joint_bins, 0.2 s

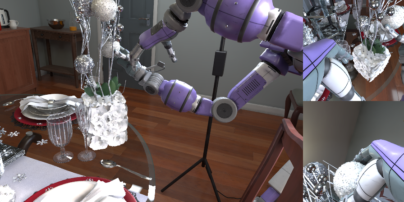R joints 67 6 39 77 -49 21 135, 652 -479 359, 80 23 55, 10 -96 24, 73, tips 15 3 124, 21 91 126, 4 91 125, -13 86 122. L joints 135 -14 -81 37 -82 68 -140, 584 -237 361, -28 -35 -90, -91 38 14, 96, tips 15 12 123, 21 -106 124, 4 -106 125, -13 -107 122. Torso joints 382. Camera 893 416 541, -39 -83 -40, -91 41 4

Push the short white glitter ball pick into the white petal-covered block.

126 128 128 128 128 133 125 155 128 128 128 128 128 128 128 128 128 128 128 128 128 128 128 128 128 128 128 255 128 128 128 128 128 128 128 128 128 128 128 128 128
